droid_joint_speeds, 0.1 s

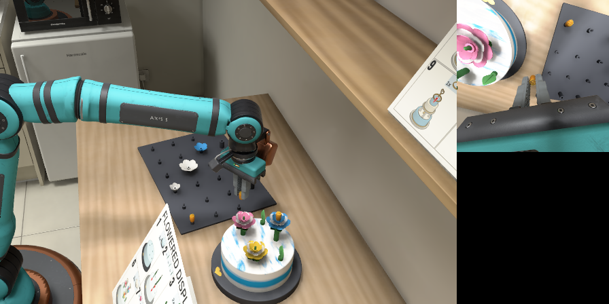R joints 2 13 87 0 80 -48, 787 -30 138, 0 1 -100, -71 70 0, 12. Camera 671 -948 982, 7 79 -61, 100 -8 1

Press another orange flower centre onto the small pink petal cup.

[0.26, 0.00, -0.22, 0.02, 0.21, -0.15, 0.92]
